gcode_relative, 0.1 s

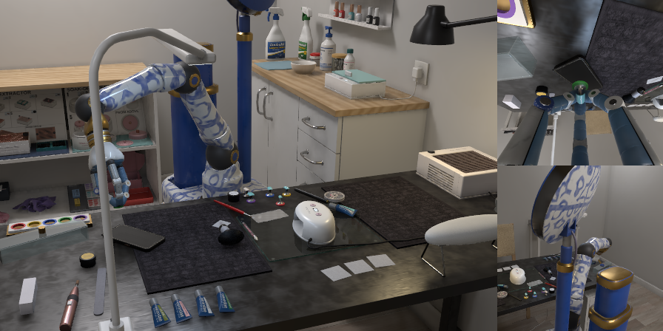R 382 -450 840, 56 6 -83, 39 86 33, 0, tips 0 -9 146, 7 4 146, -7 4 146. Base. Camera 1664 -792 1418, -82 46 -35, 49 87 0

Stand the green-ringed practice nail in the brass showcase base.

G91 G1 X-13.2 Y-18.8 Z0.5 A0.3 B-0.1 C-1.0 S0.0
